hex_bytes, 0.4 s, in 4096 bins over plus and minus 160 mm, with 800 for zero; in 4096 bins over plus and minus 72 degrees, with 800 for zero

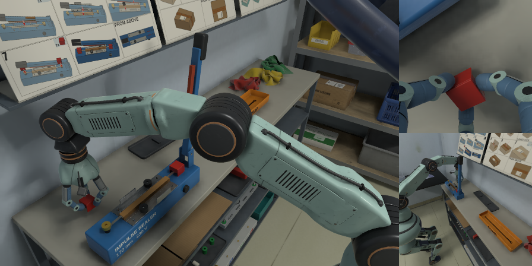R -286 595 546, 1 100 0, -99 1 10, 29, tips 0 -22 147, 18 10 146, -22 14 147. Base. Camera 1489, 1 57 82, 100 -1 0

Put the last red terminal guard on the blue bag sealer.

98968560D7DF7EA800E5C8008008008008008007FA7F17FB800800800
